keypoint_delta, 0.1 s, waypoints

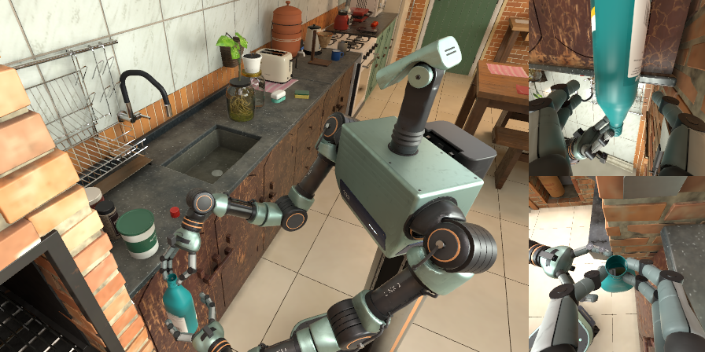R -256 803 559, -31 74 -60, -89 0 47, 20, tips 0 -20 145, 12 19 147, -12 15 146. L -224 908 515, -68 6 73, -73 -2 -68, 102, tips 0 60 146, 12 -59 147, -12 -59 147. Camera 1025, 0 61 79, 100 -1 0

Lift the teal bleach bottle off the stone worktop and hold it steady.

R502498500486499506512499492t500521491i500481492m500485494 L475502528504504502491501493t500498500i500506500m500506500
